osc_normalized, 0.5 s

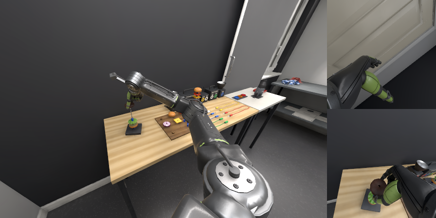R 602 -387 206, 32 20 -93, 56 -83 2, 35, tips 16 10 125, 15 75 125, 7 45 63, -10 43 56, -22 42 51. L 454 289 475, 96 -25 12, -23 -96 -16, 96, tips 15 12 123, 21 -106 124, 4 -106 125, -13 -107 122, -28 -104 102. Base. Head -50 31. Camera 80 -70 519, 55 -66 -52, -77 -64 0

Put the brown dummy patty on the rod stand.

[-0.001, 0.003, -0.130, 0.000, 0.000, 0.000, 0.58, 0.000, 0.000, 0.000, 0.000, 0.000, 0.000, 0.000, 0.000, 0.000, 0.000, 0.000, 0.000, 0.000, 0.000, 0.000, 0.000, 0.000, 0.000, 0.000, 0.000, 0.000, -1.00, 0.000, 0.000, 0.000, 0.000, 0.000, 0.000, 0.000, 0.000, 0.000, 0.000, 0.000, 0.000, 0.000, 0.000, 0.000, 0.000, 0.000, 0.000, 0.000, 0.000]
